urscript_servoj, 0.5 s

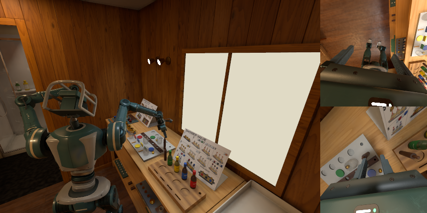R joints 112 2 107 102 -106 -54 -9, 323 -595 200, 0 -26 -97, -100 -1 0, 38. L joints 136 30 -104 94 -50 98 -118, 400 116 435, 0 0 -100, 0 -100 0, 110. Torso joints 468. Base. Camera -795 -366 893, 93 -15 -34, -16 -99 0
servoj([1.9503, 0.0353, 1.8695, 1.7819, -1.8560, -0.9481, -0.1593]) # right
rq_move(167) # right
servoj([2.3781, 0.5292, -1.8233, 1.6450, -0.8757, 1.7036, -2.0671]) # left
rq_move(0) # left
set_torso([0.468])
set_base([0.000, 0.000, 0.0000])

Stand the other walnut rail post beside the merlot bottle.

servoj([1.8310, 0.0418, 1.8813, 1.6124, -1.8576, -0.9867, 0.1286]) # right
servoj([2.3772, 0.5293, -1.8236, 1.6442, -0.8756, 1.7041, -2.0679]) # left
set_base([0.000, 0.000, -0.0001])
